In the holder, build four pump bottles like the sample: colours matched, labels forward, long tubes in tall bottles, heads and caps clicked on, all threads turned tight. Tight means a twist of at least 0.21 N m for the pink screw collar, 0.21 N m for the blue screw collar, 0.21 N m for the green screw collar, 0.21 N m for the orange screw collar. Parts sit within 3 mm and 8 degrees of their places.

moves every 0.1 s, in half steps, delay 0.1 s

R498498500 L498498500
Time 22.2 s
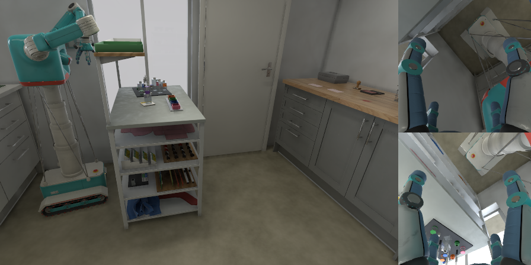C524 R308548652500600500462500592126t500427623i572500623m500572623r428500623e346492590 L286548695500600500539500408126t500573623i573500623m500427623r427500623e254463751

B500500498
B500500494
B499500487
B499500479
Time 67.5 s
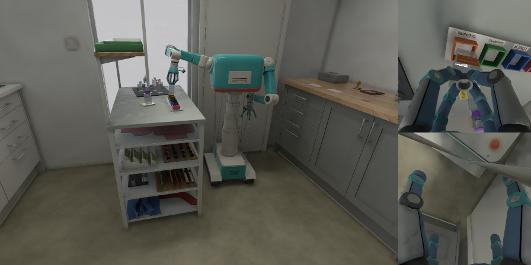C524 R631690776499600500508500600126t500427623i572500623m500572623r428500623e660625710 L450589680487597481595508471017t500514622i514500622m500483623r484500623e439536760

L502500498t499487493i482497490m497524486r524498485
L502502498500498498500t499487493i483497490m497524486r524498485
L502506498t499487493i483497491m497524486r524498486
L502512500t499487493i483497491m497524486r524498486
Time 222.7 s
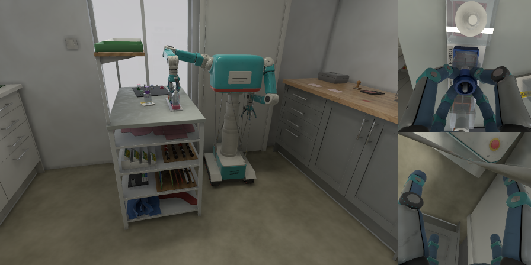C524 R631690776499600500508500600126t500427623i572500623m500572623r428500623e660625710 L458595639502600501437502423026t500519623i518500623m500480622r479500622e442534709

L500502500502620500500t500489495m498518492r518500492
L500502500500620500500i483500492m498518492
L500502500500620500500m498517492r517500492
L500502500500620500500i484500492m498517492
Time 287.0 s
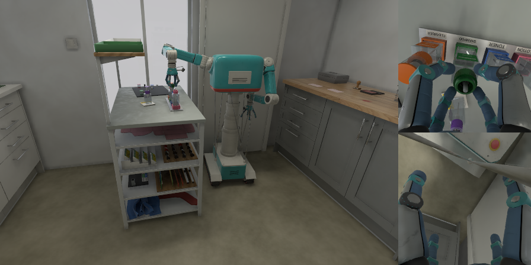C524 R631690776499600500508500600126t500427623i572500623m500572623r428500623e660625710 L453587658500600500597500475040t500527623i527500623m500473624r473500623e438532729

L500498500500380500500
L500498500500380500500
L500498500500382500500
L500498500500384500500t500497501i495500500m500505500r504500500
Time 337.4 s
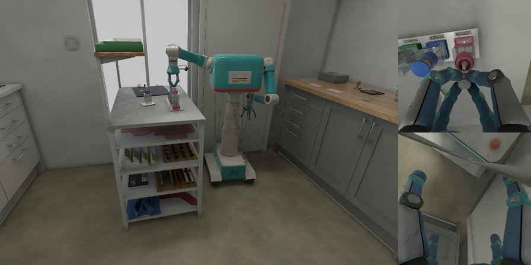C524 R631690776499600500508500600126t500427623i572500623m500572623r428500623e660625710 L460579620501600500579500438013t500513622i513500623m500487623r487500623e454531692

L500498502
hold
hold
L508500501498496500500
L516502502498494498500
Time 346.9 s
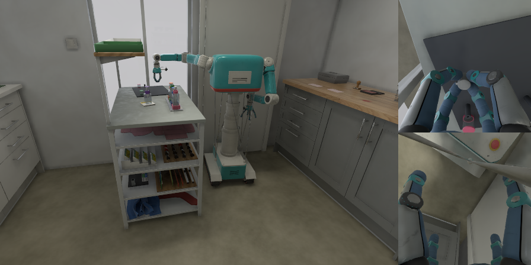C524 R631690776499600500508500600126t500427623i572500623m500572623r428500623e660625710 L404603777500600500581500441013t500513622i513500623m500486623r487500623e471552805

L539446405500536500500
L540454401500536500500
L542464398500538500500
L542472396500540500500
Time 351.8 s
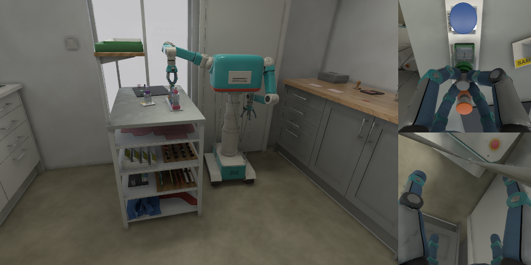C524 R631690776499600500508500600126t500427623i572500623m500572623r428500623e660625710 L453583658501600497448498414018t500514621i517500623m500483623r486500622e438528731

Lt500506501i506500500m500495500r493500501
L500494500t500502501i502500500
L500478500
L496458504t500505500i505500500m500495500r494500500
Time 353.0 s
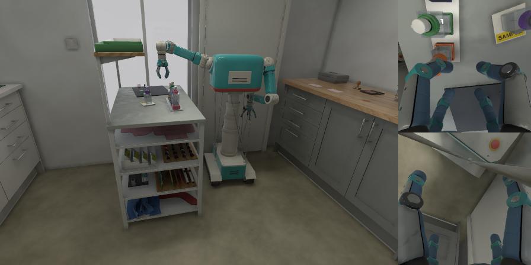C524 R631690776499600500508500600126t500427623i572500623m500572623r428500623e660625710 L432575673501600499450500414048t500531623i531500623m500470623r469500623e439527745

L416544558e504506537
L418546556502502500500
L418548556500502500500
L418548556
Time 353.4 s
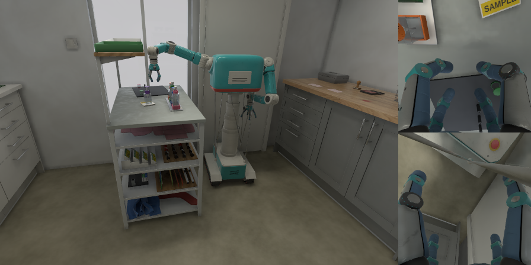C524 R631690776499600500508500600126t500427623i572500623m500572623r428500623e660625710 L411587687500600501449501414048t500531623i531500623m500469623r469500623e440529754

L418548556
L418550556500502500500
L418550554
L423546551
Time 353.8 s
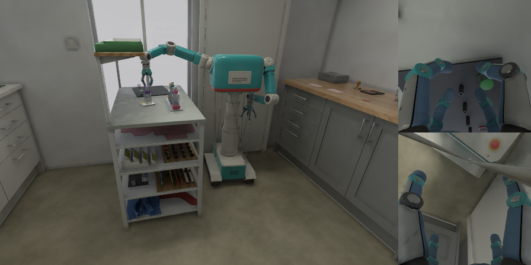C524 R631690776499600500508500600126t500427623i572500623m500572623r428500623e660625710 L396597698501600500448500414048t500531623i531500623m500469623r469500623e439530755

L438536542498500502500
L455526530
L476512516
hold
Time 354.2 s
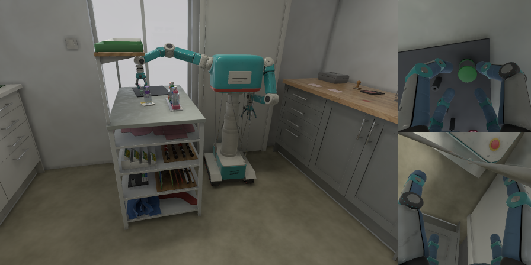C524 R631690776499600500508500600126t500427623i572500623m500572623r428500623e660625710 L382605707500600499448499415048t500531623i531500623m500469623r469500623e437535751

hold
hold
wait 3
L502500498
hold
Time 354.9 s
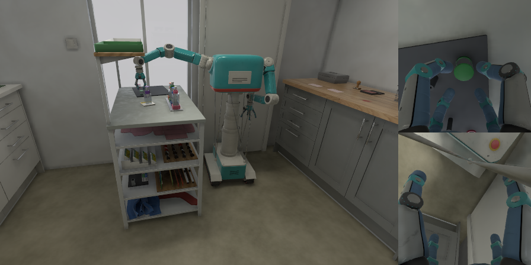C524 R631690776499600500508500600126t500427623i572500623m500572623r428500623e660625710 L381606708500600499448499415048t500531623i531500623m500469623r469500623e437535751

hold
L500498500
hold
L500506500
L500518498
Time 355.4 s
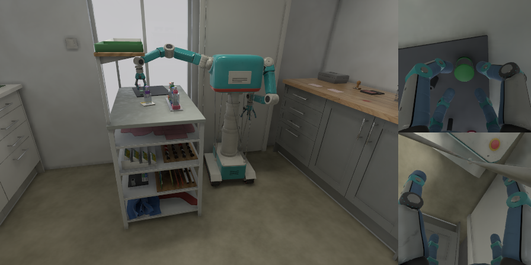C524 R631690776499600500508500600126t500427623i572500623m500572623r428500623e660625710 L381606708500600499448499415048t500531623i531500623m500469623r469500623e437535751

L502528498
L502532500
L502524500
L500510498
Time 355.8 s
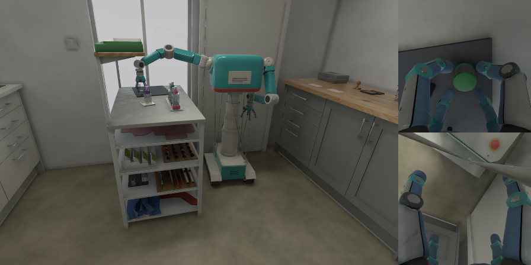C524 R631690776499600500508500600126t500427623i572500623m500572623r428500623e660625710 L381613708500600499448499415048t500531623i531500623m500469623r469500623e437536750

Lt500496500i496500500m500505500r505500500
hold
Lt500496500i496500500m500505500r505500500
Lt500496500i496500500m500505500r505500500
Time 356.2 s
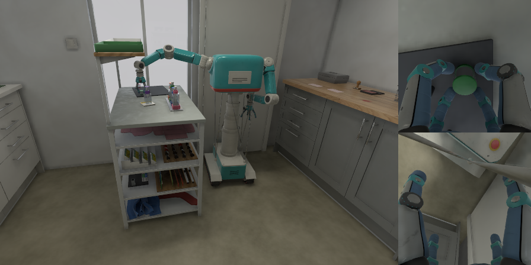C524 R631690776499600500508500600126t500427623i572500623m500572623r428500623e660625710 L381613707500600499448499415041t500528623i528500623m500473623r473500623e436537749

Lt500496500i496500500m500505500r505500500
Lt500496500i496500500m500505500r505500500
Lt500496500i496500500m500505500r505500500
Lt500496500i496500500m500505500r505500500
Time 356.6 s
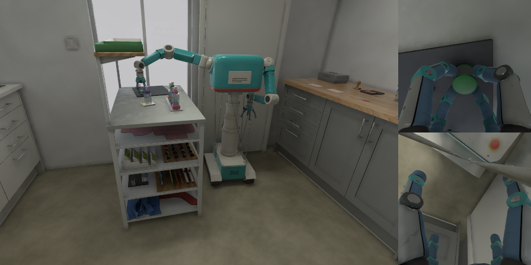C524 R631690776499600500508500600126t500427623i572500623m500572623r428500623e660625710 L381613707500600499448499415031t500523623i523500623m500478623r478500623e436537749

Lt500501500i496500500m500500499r501500500
Lt500492496i488500495m500513494r513500494
Lt500482491i476500487m500526485r526500485
Lt500476486i468500478m500533478r534500476
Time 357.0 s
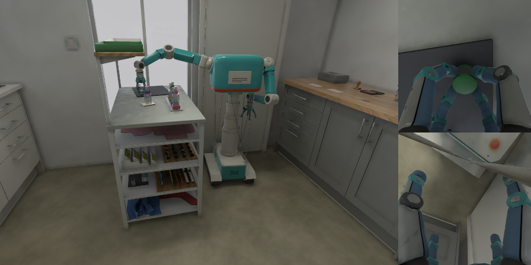C524 R631690776499600500508500600126t500427623i572500623m500572623r428500623e660625710 L381613707500600499448499415028t500522622i521500623m500480623r480500623e436537749

L504488498t500477487i469500479r533500477
L509468495i469500480r532500478
L526450484
L549438471
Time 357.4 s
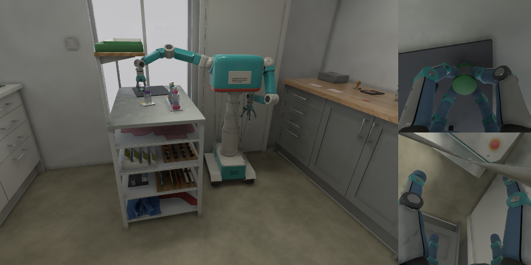C524 R631690776499600500508500600126t500427623i572500623m500572623r428500623e660625710 L383609707500600499448499415026t500520622i520500622m500481622r481500622e437536750

L568434458
L577432453500502500500
L581432450
L583434450502500500500
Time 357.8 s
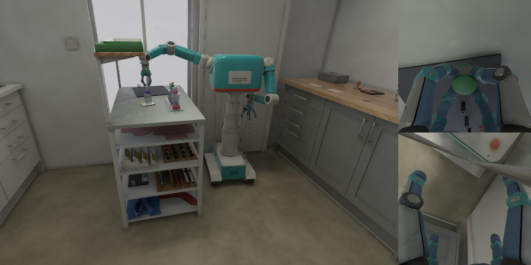C524 R631690776499600500508500600126t500427623i572500623m500572623r428500623e660625710 L398595698499600499447499415026t500520622i520500622m500481622r481500622e440530756

L585440450
L588444446
L588448444e496500482
L590452442
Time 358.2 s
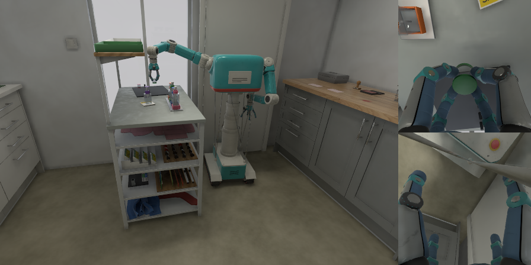C524 R631690776499600500508500600126t500427623i572500623m500572623r428500623e660625710 L416583687499600500448500415026t500520622i520500622m500481622r481500622e441526756

L590456440
L590460438
L591468436500498498500
L591478434
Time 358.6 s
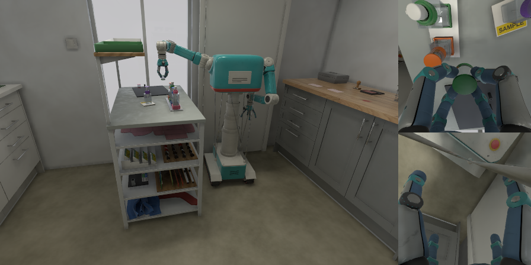C524 R631690776499600500508500600126t500427623i572500623m500572623r428500623e660625710 L436574674499600500448500415026t500520622i520500622m500481622r481500622e439526748

L578488439
L561496452498500498500
L537500469
L515500487
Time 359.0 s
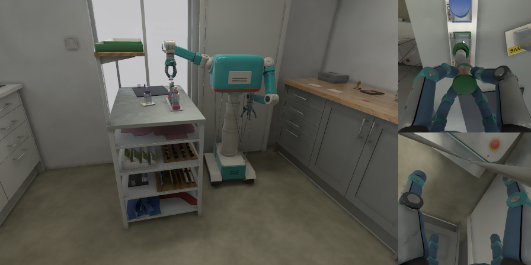C524 R631690776499600500508500600126t500427623i572500623m500572623r428500623e660625710 L451572662500600500449500414026t500520622i520500622m500481622r481500622e439527734

hold
hold
hold
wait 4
L503506488
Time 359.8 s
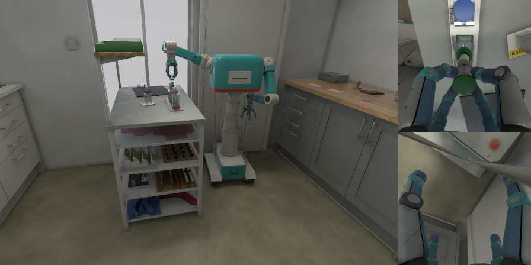C524 R631690776499600500508500600126t500427623i572500623m500572623r428500623e660625710 L452572661501600500448500414026t500520622i520500622m500481622r481500622e439527732

L506516478502500502500
L506530482
L503536494
L500532502
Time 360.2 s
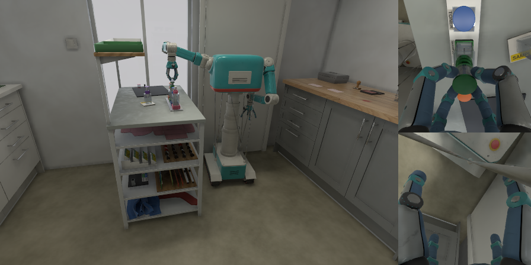C524 R631690776499600500508500600126t500427623i572500623m500572623r428500623e660625710 L453577658500600501448500414026t500520622i520500622m500481622r481500622e439528729

L500528502
L500528500
L500526500
L500524500
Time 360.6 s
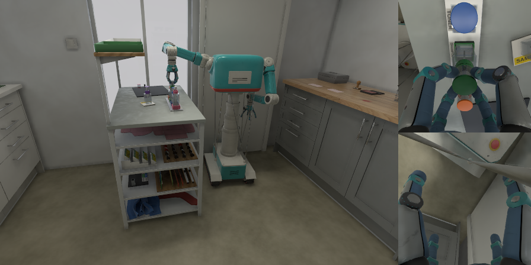C524 R631690776499600500508500600126t500427623i572500623m500572623r428500623e660625710 L453582658499600500448499414026t500520622i520500622m500481622r481500622e439528729

hold
L498512500
L498502500
L498494500
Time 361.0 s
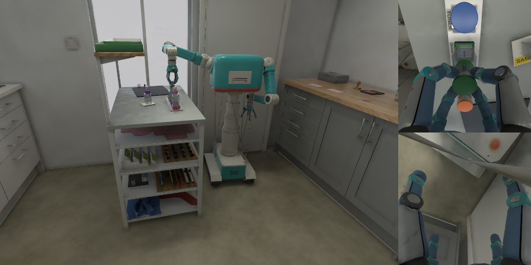C524 R631691776499600500508500600126t500427623i572500623m500572623r428500623e660625710 L453582658499600500448499414026t500520622i520500622m500481622r481500622e439528729

L500488500
L500488500
hold
hold
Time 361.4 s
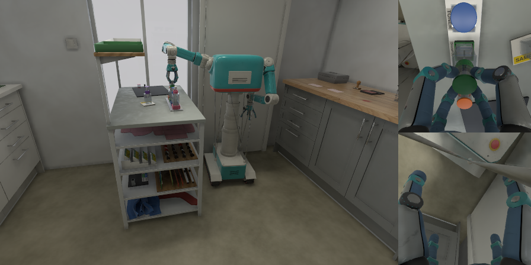C524 R631690776499600500508500600126t500427623i572500623m500572623r428500623e660625710 L453581658500600500448500414026t500520622i520500622m500481622r481500622e439528729

hold
hold
L502496500
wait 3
L500502500
L500506500t500483491i476500486m500525485r525500485
Lt500494497i491500496m500509496r509500496
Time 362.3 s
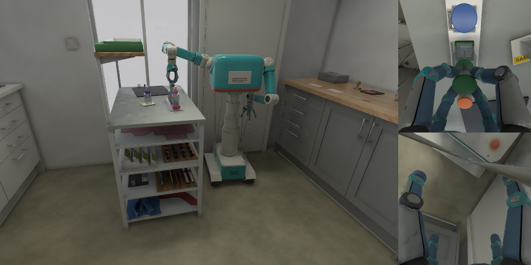C524 R631690776499600500508500600126t500427623i572500623m500572623r428500623e660625710 L453581658500600500448500414026t500520622i520500622m500481622r481500622e439528729

L500500500t500501500i501500500m500499500r499500500
Lt500502500i502500500m500498500r498500500
Lt500503500i503500500m500497500r498500500
Lt500504500i503500500m500497500r497500500
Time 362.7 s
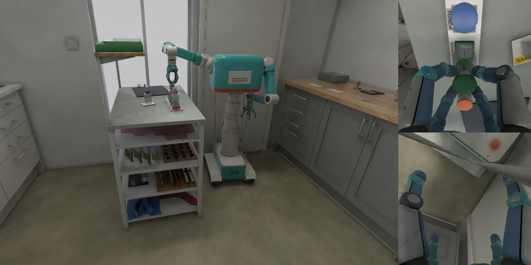C524 R631690776499600500508500600126t500427623i572500623m500572623r428500623e660625710 L453582658500600500448500414031t500523622i523500622m500478623r478500623e439528729

Lt500507500i507500500m500492500r491500500
Lt500505501i506500501
Lt500504501
Lm500497501
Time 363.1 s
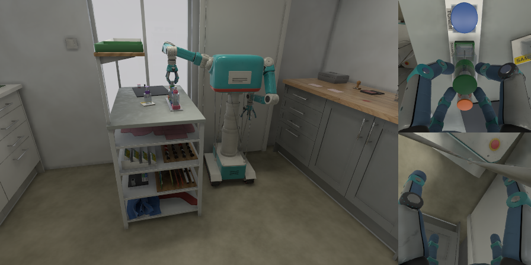C524 R631690776499600500508500600126t500427623i572500623m500572623r428500623e660625710 L453581658500600500448500414044t500529623i529500623m500472622r471500623e439528729

hold
Li501500500
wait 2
L500494500
L500474502
L499452506500496500500
L496444520500488498500
